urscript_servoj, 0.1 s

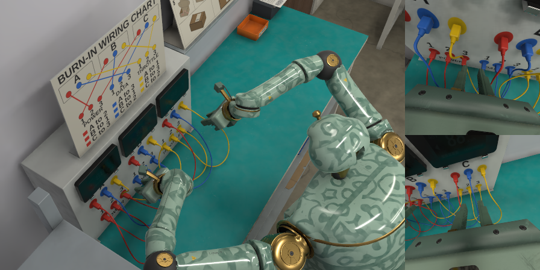R joints 136 11 -102 97 -127 81 -125, 605 40 256, 65 15 -74, 23 -97 0, 25. L joints 135 62 -124 121 -153 76 -116, 611 332 150, 70 17 -69, 24 -97 0, 25. Torso joints 177. Base. Camera -68 706 1369, 45 -43 -78, -69 -72 0
servoj([2.3741, 0.1865, -1.7843, 1.6871, -2.2084, 1.4146, -2.1746]) # right
rq_move(198) # right
servoj([2.3643, 1.0808, -2.1725, 2.1140, -2.6624, 1.3334, -2.0253]) # left
rq_move(198) # left
set_torso([0.177])
set_base([0.000, 0.000, 0.0000])

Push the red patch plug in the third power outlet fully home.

servoj([2.3747, 0.1865, -1.7842, 1.6879, -2.2085, 1.4151, -2.1741]) # right
servoj([2.2894, 1.0475, -2.1668, 2.0268, -2.6978, 1.2574, -1.9870]) # left
